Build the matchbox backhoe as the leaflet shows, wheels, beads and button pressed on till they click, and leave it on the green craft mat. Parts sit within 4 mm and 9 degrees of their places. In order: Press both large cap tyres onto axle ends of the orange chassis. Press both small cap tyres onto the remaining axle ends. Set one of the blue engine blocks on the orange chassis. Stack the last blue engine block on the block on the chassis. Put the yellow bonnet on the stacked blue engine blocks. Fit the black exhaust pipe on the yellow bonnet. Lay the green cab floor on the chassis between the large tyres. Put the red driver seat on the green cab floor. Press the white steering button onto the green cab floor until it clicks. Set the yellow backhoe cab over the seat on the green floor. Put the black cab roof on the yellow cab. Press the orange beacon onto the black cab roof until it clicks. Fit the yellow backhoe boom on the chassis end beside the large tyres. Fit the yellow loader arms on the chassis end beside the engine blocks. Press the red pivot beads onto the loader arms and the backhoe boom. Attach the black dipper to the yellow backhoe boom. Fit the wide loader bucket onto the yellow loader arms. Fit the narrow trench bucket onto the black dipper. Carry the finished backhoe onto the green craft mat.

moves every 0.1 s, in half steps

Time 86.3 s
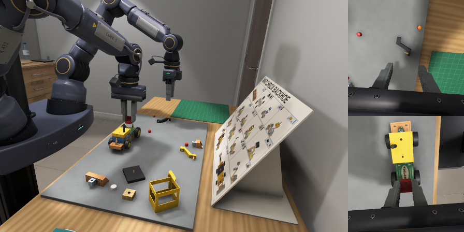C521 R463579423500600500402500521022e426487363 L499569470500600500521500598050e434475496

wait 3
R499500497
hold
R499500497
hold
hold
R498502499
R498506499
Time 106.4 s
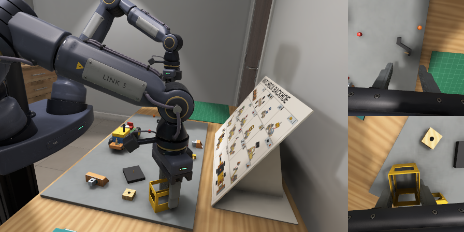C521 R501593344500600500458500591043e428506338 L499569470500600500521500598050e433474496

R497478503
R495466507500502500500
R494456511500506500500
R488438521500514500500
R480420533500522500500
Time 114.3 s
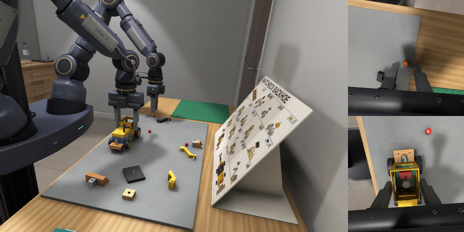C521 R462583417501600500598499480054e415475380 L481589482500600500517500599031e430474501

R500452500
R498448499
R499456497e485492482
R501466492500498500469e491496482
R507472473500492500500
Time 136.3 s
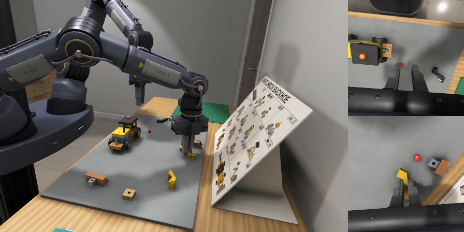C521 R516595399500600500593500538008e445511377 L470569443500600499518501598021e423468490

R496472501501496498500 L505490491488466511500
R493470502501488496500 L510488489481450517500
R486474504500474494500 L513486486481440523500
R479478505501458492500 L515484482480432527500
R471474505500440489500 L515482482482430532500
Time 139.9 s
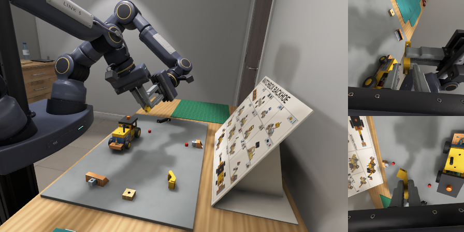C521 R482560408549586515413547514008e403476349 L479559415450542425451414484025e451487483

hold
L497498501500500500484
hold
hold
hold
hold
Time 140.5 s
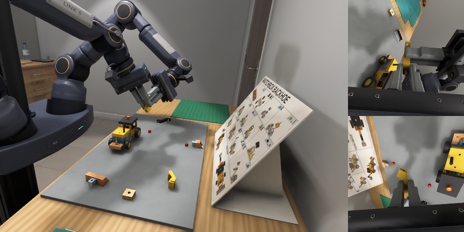C521 R482560408549586515413547514008e403476349 L479559415450542425451414484011e451487483

L498498499500500500497
hold
L499498502500500500497
hold
R497500501
L498500499
hold
hold
R497498501500500500511
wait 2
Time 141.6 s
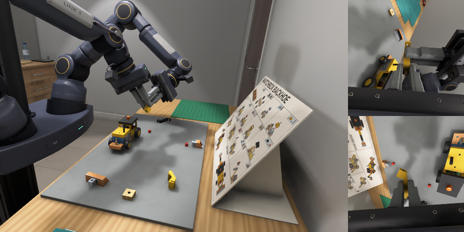C521 R482560408549586515413547514008e403476349 L479559415449542425452414484011e451487483

hold
hold
L497498501
R498498499
R494492498
R489482496
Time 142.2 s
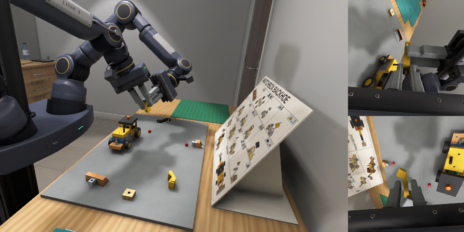C521 R481559408549586515413547514019e402476349 L479559415449542425452414484011e451487483

R483470494
R480464491 L497498501501500498500
R486476480499502504500 L497500503502502494500
R498496470499502508510 L495500509506504487500
R518522449499504515500 L490500518511508474500
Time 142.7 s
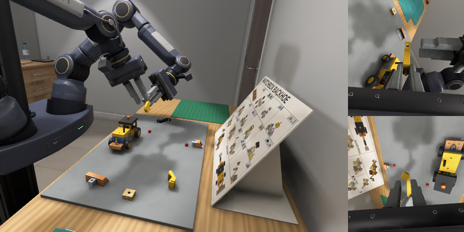C521 R479555403545588515411543514019e396474347 L479560416451548427445418482011e449485483

R532540433497508520500 L485500524515514463500
R540554416496510524500 L482502532520520454500
R542558409495510526500 L481504538523524451500
R544560405495510528500 L478502539528528450500
R546562406495512528500 L480502540530530451500
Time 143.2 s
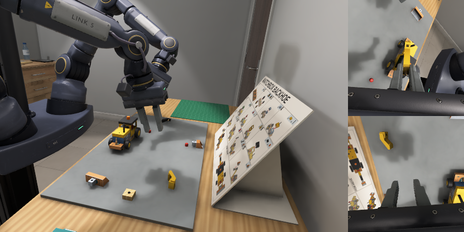C521 R490570379524597508405521522029e409485340 L474560425466580450413453484011e435474484

R546562406493512527500e567568483 L480502540531534454500
R545560408493512525500 L479502541533536454500
R540552416492510523500 L480502540533536459500
R532542433493508519500 L480504540536536464500
R522528455495506513500 L483508536534532469500
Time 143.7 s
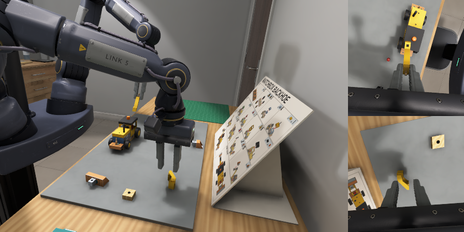C521 R501584357502600502405501530029e426502338 L469562436491599486401492508011e420466485

R514518471495504507500 L485514531530528474500
R506506489 L488522521520520484500
L492530512513512492500
L496534505
L499532502
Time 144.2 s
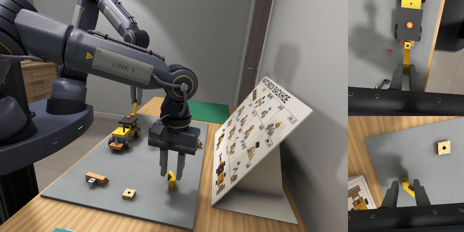C521 R502586354500600500405500531029e428506339 L467569440500600500402500521011e417465481

L499522504500500500500e516506497
L497512501
hold
hold
hold
R500502500 L499502502
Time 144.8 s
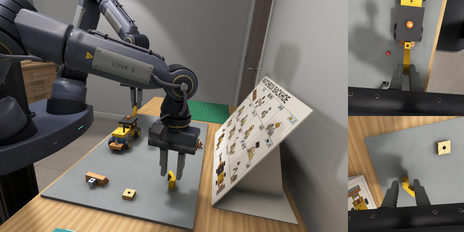C521 R502586354500600500405500531029e428506339 L467572440500600500402500521011e419466481

R500508500 L499504502
R498518499 L499506502500502500500
R497526501 L499506502
R499528502 L497510501
R500526500 L497512501
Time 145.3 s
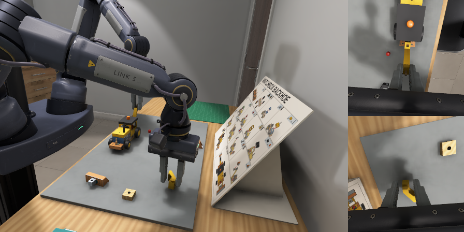C521 R503592354500600500405500531029e430508339 L468574440500600500402500522011e420466480

R498518499 L497514501
R497510501500500500481 L500516500
R499504502 L499516502
L497514501
L497512501
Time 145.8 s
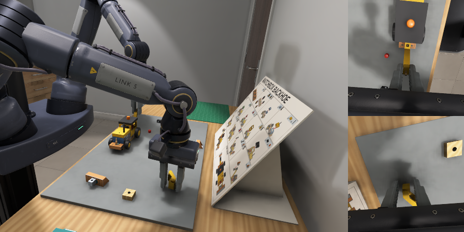C521 R503595354500600500405500531029e430510339 L468578440500600500402500522011e423467478

L497508501
L499504502
hold
R497498501500500500496
hold
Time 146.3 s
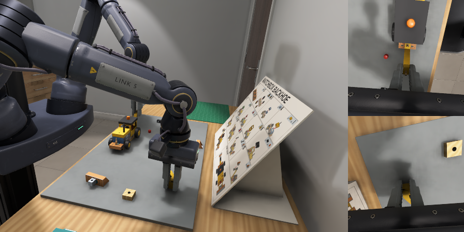C521 R503595354500600500405500531013e430509339 L468580440500600500402500522011e423468477

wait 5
R499498502
hold
hold
hold
hold
L499500502500500500511
hold
hold
hold
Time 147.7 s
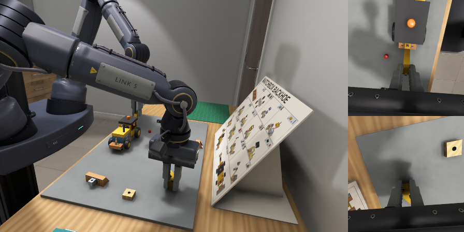C521 R503595354500600500405500531013e431509339 L468580440500600500402500522012e423468478

hold
hold
R497494501
R497484501
R499476504501498498500
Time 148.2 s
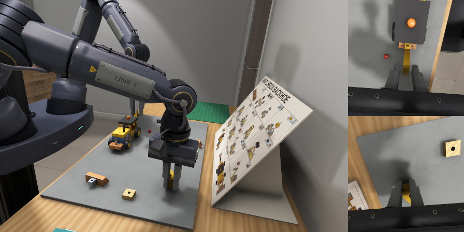C521 R503593354500600500405500531013e430509339 L468580440500600500402500522022e423468477

R497470509501496498500
R490466524502490494500 L497494501
R482462545503480486500 L497484501
R474456567503468480500e463460489 L497470501
R470448585504460476500 L499458502
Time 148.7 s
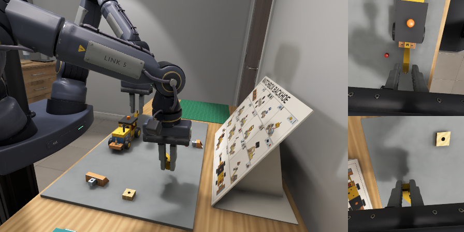C521 R500584364509600502402509516013e424501338 L468576440500600500402500522022e422467479

R468440599504456472500 L503454499497496503500
R465440600500454468500 L506462494489490507500
R464440602499454468500 L513470488481484512518
R464440602496456469500 L519476483474476521500
R469442595494458468500 L524480479469468527500
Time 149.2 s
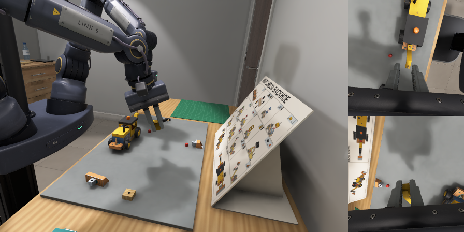C521 R491568391535593511410537475013e411486340 L471567437491599487401493510022e422467484

R470448585493464472500 L528478476465464534500
R476462562495474479500 L528474474465464539500
R486474542496482486500 L531474473467464541500
R491486525499490491500 L531476471468466544500
L529476472469468546500
